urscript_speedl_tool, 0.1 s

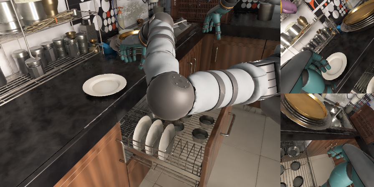R 305 293 929, 0 100 0, -24 0 97, 96, tips 15 -12 123, 21 106 124, 4 106 125, -13 107 122, -28 104 102. L -32 298 677, -17 96 23, 55 28 -79, 34, tips 15 -21 124, 21 -70 126, 4 -70 125, -12 -71 122, -27 -75 109. Camera 1318, -3 54 84, 100 6 0

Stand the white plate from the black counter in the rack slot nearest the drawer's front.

speedl(in_tool([0.000, 0.000, 0.000, 0.00, 0.00, 0.00]), a=5) # right
rq_move(0) # right
set_thumb([0.000, 0.000, 0.000]) # right
set_index([0.000, 0.000, 0.000]) # right
set_middle([0.000, 0.000, 0.000]) # right
set_ring([0.000, 0.000, 0.000]) # right
set_little([0.000, 0.000, 0.000]) # right
speedl(in_tool([0.007, -0.060, 0.156, 0.49, -0.12, -0.41]), a=5) # left
rq_move(188) # left
set_thumb([0.000, 0.016, 0.000]) # left
set_index([0.000, 0.025, 0.001]) # left
set_middle([0.000, 0.036, 0.001]) # left
set_ring([0.000, 0.037, 0.000]) # left
set_little([0.000, 0.026, 0.000]) # left
